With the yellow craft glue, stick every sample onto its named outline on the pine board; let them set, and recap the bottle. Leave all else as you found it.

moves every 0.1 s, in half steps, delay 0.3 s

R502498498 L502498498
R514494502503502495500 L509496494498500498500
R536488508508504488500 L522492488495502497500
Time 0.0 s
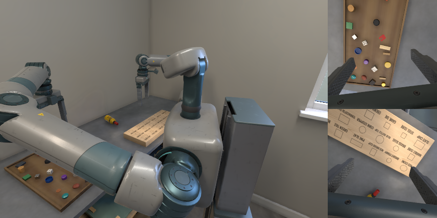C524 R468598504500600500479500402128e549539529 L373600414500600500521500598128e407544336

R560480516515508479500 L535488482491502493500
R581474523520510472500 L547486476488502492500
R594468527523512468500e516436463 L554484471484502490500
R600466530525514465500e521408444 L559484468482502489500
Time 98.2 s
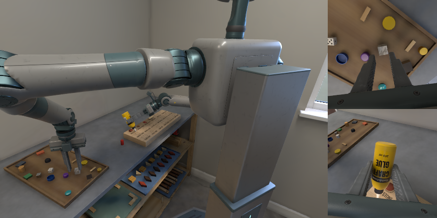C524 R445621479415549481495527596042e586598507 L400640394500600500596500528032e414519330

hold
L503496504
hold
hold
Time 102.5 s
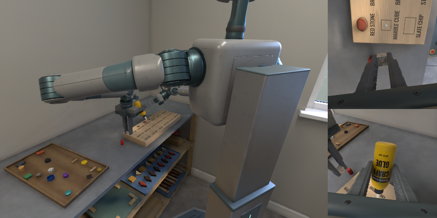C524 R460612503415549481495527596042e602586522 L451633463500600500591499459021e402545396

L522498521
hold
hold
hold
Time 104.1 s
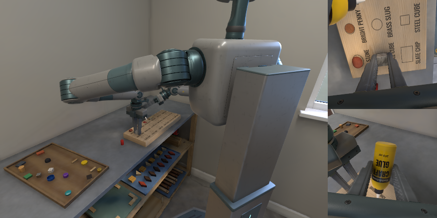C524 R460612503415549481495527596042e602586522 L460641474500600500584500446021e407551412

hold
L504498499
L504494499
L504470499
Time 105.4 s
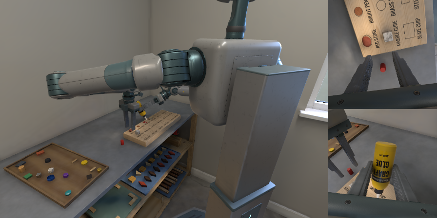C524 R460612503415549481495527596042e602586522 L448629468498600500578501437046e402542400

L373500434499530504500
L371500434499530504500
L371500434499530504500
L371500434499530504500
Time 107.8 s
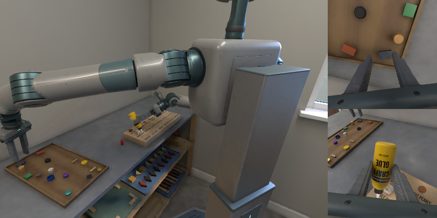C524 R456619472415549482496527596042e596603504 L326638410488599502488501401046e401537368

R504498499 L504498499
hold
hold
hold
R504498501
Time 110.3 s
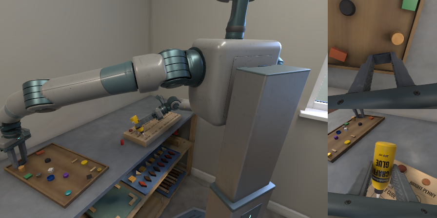C524 R459624471415549481495527596042e599605503 L323648409488599502485500401035e402544375

R492454503e475478518 L504452499500500500495e494472491
R492430524 L513420504
R503424554 L532398509500502500500
R521440588 L564404520500504500500
R537462613 L597430532500508500500
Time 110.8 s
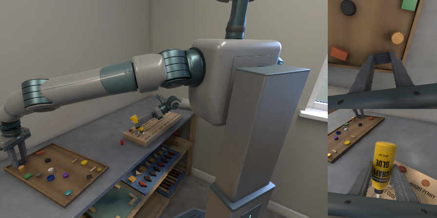C524 R458622471415549481495527596042e598604504 L323646410488599502485500401035e402542374

R547482622 L621462543500510498500
R549492622e560436565 L632484549500510498500
R542496604e550440554 L636496550502510498500
R532496582e537452540 L638500550502510498500
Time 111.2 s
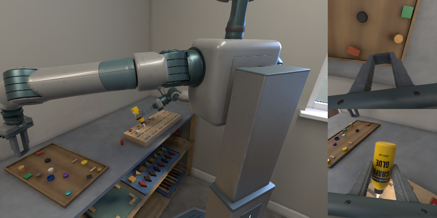C524 R460612483415549481495527596042e600596513 L331632412487599502483499401035e402531362

R523496553 L640502549502512498500
R513496528 L640502549500512498500
L638500550500512498500
L638500550500510498500
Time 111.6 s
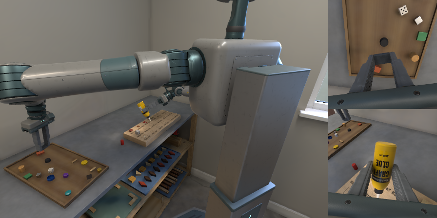C524 R467612501415549481494527596042e609586523 L353630421487599502477499403035e404528353

L638500550500510498500
L638500550502510498500
L639500552502510498500e490510534
L639500552502512498500e488512547
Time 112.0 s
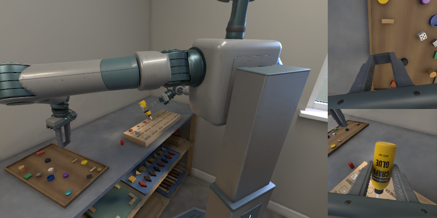C524 R468611505415549481495527596042e611584524 L375630429488599503471499404035e404528352

L638500550500512500500
L638500550500512500500
R504496499 L638500550500510500500
L638502550500510498500
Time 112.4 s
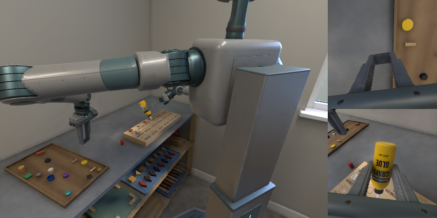C524 R468611505415549481495527596042e611584524 L397631437488599504465500406035e403529356

L636500550500510498500
L636500550500512498500e494534607
L636500550500512500500e497536616
L638500550500510500500e503540625
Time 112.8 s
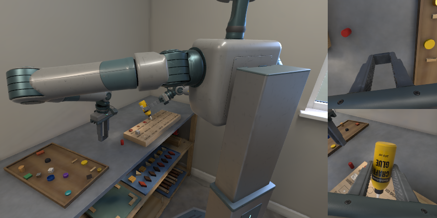C524 R468611505415549481495527596042e611584524 L420631445488599505460500408035e401533367

L638500550500510500500e512546634
L638500550500510498500e519546637
L634500548500510498500
L625500544500510498500
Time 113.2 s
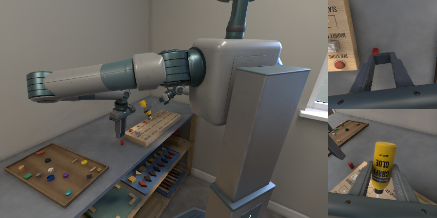C524 R468611505415549482495527596042e611584524 L442632453489599505454500411035e401539385

L606500537500510500500
L584498528
L556498519502504500500
L532498509
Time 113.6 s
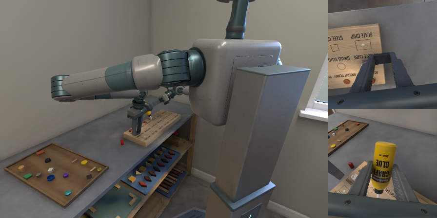C524 R468611505415549481495527596042e611584524 L464632461490599506449500414035e405547407

hold
hold
hold
hold
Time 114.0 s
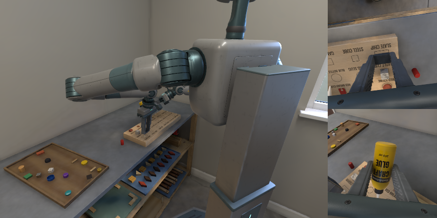C524 R469611505415549481495527596042e611584524 L474632465490599506446500416035e409551419

L494516503
L487534508498502502500
L485540509
L489534506
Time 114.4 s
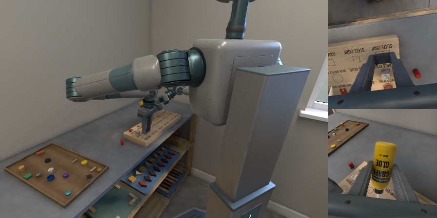C524 R469611505415549481495527596042e611584524 L475632465490599507446500416035e409552419

L494526503
L498520500
L502514498
hold
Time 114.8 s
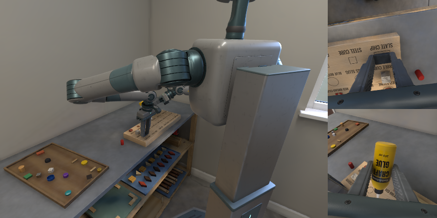C524 R469611505415549481495527596042e611584524 L472638467490599506446499416035e410554418

hold
hold
L502500500500500500510
hold
hold
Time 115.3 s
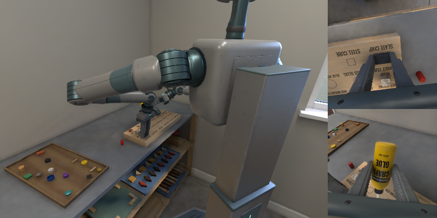C524 R469611505415549481495527596042e611584524 L472641467489599506446499416035e410555418

hold
L502484500
L502458498
L494436487500498500500
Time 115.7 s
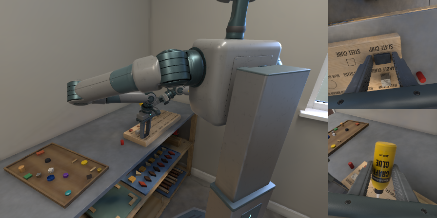C524 R469611505415549481495527596042e611584524 L472641467490599506445499416045e410555418

L478426465500496498500
L459440440500494498500
L441464415499494496500
L430488400497492496500
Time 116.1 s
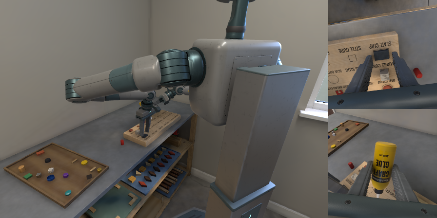C524 R469611505415549481495527596042e611584524 L472634466490599506446499416045e409553418

L423500393497492496500
L423504393497490494500
L423504393497490494500
L425504391497490496500
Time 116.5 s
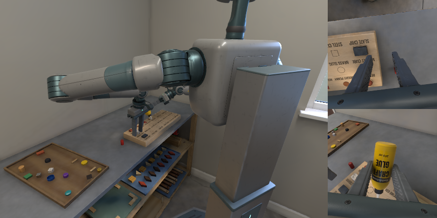C524 R469611505415549481495527596042e611584524 L462629453492600505449500414045e403545401

L425504391497492496500
R493498493 L425504391497492496500
R473500482 L423506393497492496500
R448502468 L424512395497490496500
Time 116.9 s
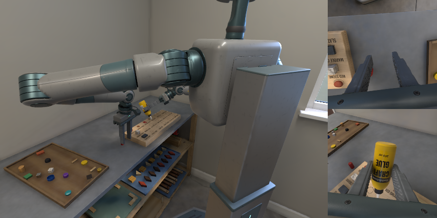C524 R468611505415549481495527596042e611584524 L448630436494600503454500411045e401538374

R428506457 L424520395497490494500
R430518455 L428530401497492494500
R449536460502502500500 L437538413499492496500
R475546470e469524473 L452540429500494498500
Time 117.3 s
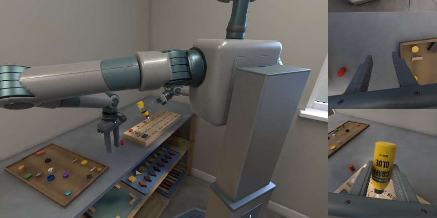C524 R463612502415549481494527596042e607586523 L435632418497600502458500409045e405529349

R497546482e491518481 L465534447500494498500
R507534491500500500500e500510490 L478524465
hold
hold
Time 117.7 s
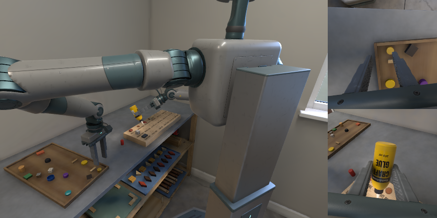C524 R454618496415549482495527596042e597590518 L425638405500600501462501407045e411523336

hold
hold
hold
R506500497 L506510497498500502485
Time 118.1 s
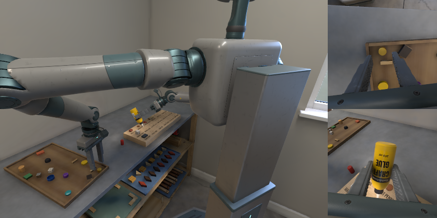C524 R455621495415550482495527596042e597592516 L423641402500600501463501407045e412522334

R510504496 L506520497
R511508496 L506530497
R511508496498500502500 L504530499
R511508496 L504528499
R511506496 L504524497
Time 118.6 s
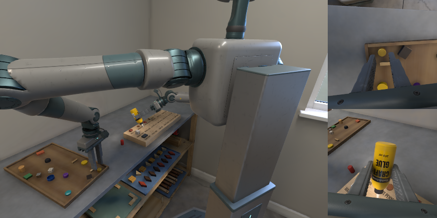C524 R455622495415550482495527596042e597592516 L423642401500600500464500407030e411522335

hold
R506500497 L502506500
hold
hold
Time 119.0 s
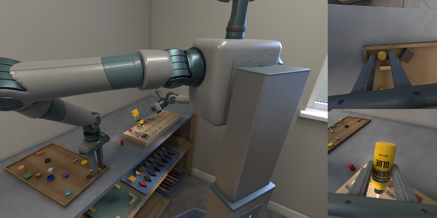C524 R457624494415549482495527596042e599593515 L423647401500600500463500407030e410524338

L502498500
hold
L502498500500500500485
hold
hold
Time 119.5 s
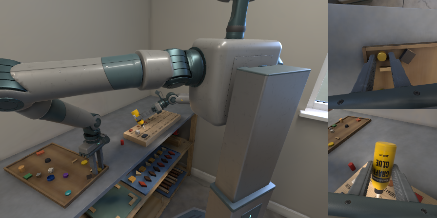C524 R457624494415549482495527596042e600593515 L423648401500600500464500407030e410525338

hold
R500482502 L502482500
R492454503 L504454499500500500495
R488432522 L507422507e515480469
R487426553 L516400524498498500500e513482471
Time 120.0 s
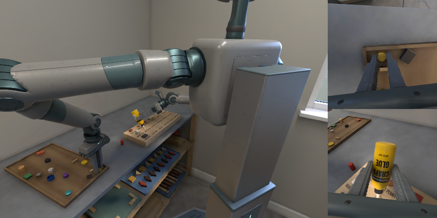C524 R457624494415549482495527596042e599593515 L423648401500600500464500407019e410525338

R493440588 L531406552500492500500
R500462618 L549434583500486500500
R506482631 L561466607500482500500
R507494629 L565488621500480500500e449554630
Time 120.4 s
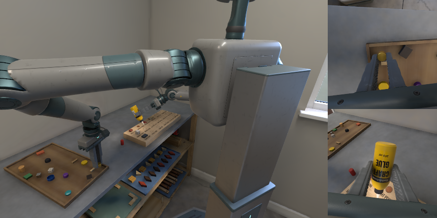C524 R455616497415549482495527596042e597590519 L423639402499600500464500407019e412522334

R509496612 L568498624500478500500e451552644
R508496586 L568500624500478500500
R507496554 L569502622500480500500
R507496527 L570502624502480500500
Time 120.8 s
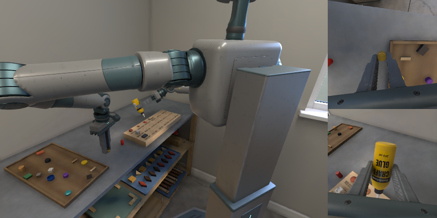C524 R455612517415549481495528596042e598579526 L432631418500600500472499404019e407528345

L570502624502480500500
L570502624502478500500
L570502626502478500500e509536659
R502496498 L570502626502478500500e518534657
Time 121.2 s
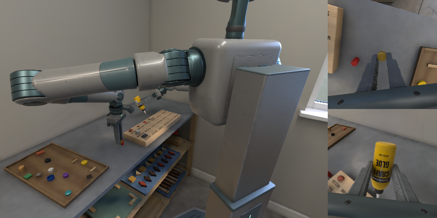C524 R456612529415549481495527596042e598576528 L442631438500600499484499401019e401536370

L570502626502480500500
L570502624500480500500
L567502619500480500500
R504496497 L564500613502480500500
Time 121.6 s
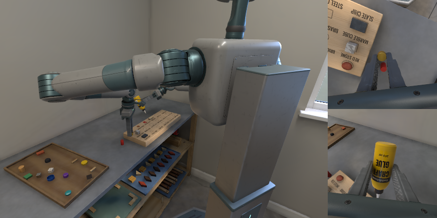C524 R456612529415549482495527596042e598576528 L454632459500600500497500400019e402543396

L554500594502484500500
L543500574502488500500
L528500548502492500500
L516498526
